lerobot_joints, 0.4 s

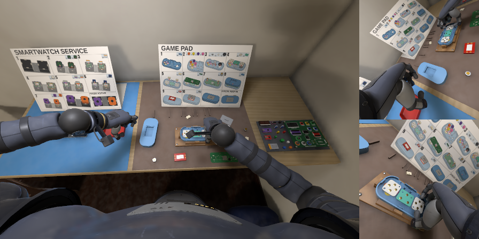R joints 16 29 -52 117 2 -80 53, 437 -95 30, 0 0 -100, 100 8 0, 22, tips 17 21 106, 17 71 108, 6 45 63, -10 42 56, -22 42 50. L joints 43 78 -74 131 41 -41 34, 390 237 103, 0 0 -100, -83 55 0, 22, tips 16 -21 106, 17 -73 108, 6 -44 74, -10 -41 66, -22 -39 59. Torso joints 817. Base. Head 4 58. Camera 119 5 652, 53 4 -85, 7 -100 0
{"right_j1.pos": 16.4, "right_j2.pos": 29.4, "right_j3.pos": -51.6, "right_j4.pos": 117.5, "right_j5.pos": 2.1, "right_j6.pos": -79.9, "right_j7.pos": 53.1, "right_grip.pos": 22, "right_thumb_x.pos": 17.4, "right_thumb_y.pos": 21.3, "right_thumb_z.pos": 106.4, "right_index_x.pos": 17.0, "right_index_y.pos": 71.0, "right_index_z.pos": 107.8, "right_middle_x.pos": 6.3, "right_middle_y.pos": 44.6, "right_middle_z.pos": 62.7, "right_ring_x.pos": -9.7, "right_ring_y.pos": 42.2, "right_ring_z.pos": 56.1, "right_little_x.pos": -22.1, "right_little_y.pos": 42.2, "right_little_z.pos": 50.5, "left_j1.pos": 42.5, "left_j2.pos": 77.9, "left_j3.pos": -74.2, "left_j4.pos": 131.5, "left_j5.pos": 41.2, "left_j6.pos": -40.7, "left_j7.pos": 34.5, "left_grip.pos": 23, "left_thumb_x.pos": 16.4, "left_thumb_y.pos": -21.0, "left_thumb_z.pos": 106.0, "left_index_x.pos": 16.5, "left_index_y.pos": -72.9, "left_index_z.pos": 107.7, "left_middle_x.pos": 6.0, "left_middle_y.pos": -43.8, "left_middle_z.pos": 73.7, "left_ring_x.pos": -9.7, "left_ring_y.pos": -40.7, "left_ring_z.pos": 66.0, "left_little_x.pos": -21.5, "left_little_y.pos": -39.2, "left_little_z.pos": 59.5, "t1.pos": 816.9, "forward.pos": 0.0, "left.pos": 0.0, "turn_left.pos": 0.0, "pan.pos": 4.0, "tilt.pos": 58.0}

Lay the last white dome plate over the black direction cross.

{"right_j1.pos": 18.0, "right_j2.pos": 32.6, "right_j3.pos": -49.5, "right_j4.pos": 121.7, "right_j5.pos": 7.7, "right_j6.pos": -81.1, "right_j7.pos": 49.4, "right_grip.pos": 23, "right_thumb_x.pos": 17.3, "right_thumb_y.pos": 21.2, "right_thumb_z.pos": 107.1, "right_index_x.pos": 17.0, "right_index_y.pos": 72.0, "right_index_z.pos": 107.8, "right_middle_x.pos": 6.3, "right_middle_y.pos": 43.6, "right_middle_z.pos": 66.7, "right_ring_x.pos": -9.7, "right_ring_y.pos": 41.2, "right_ring_z.pos": 58.1, "right_little_x.pos": -21.7, "right_little_y.pos": 41.8, "right_little_z.pos": 51.2, "left_j1.pos": 42.5, "left_j2.pos": 77.8, "left_j3.pos": -74.2, "left_j4.pos": 131.5, "left_j5.pos": 41.1, "left_j6.pos": -40.9, "left_j7.pos": 34.6, "left_grip.pos": 24, "left_thumb_x.pos": 16.4, "left_thumb_y.pos": -21.0, "left_thumb_z.pos": 106.0, "left_index_x.pos": 16.4, "left_index_y.pos": -72.8, "left_index_z.pos": 107.7, "left_middle_x.pos": 6.0, "left_middle_y.pos": -43.8, "left_middle_z.pos": 73.2, "left_ring_x.pos": -9.7, "left_ring_y.pos": -40.6, "left_ring_z.pos": 66.0, "left_little_x.pos": -21.3, "left_little_y.pos": -38.5, "left_little_z.pos": 59.6, "t1.pos": 816.9, "forward.pos": 0.1, "left.pos": 0.0, "turn_left.pos": 0.0, "pan.pos": 4.0, "tilt.pos": 58.0}
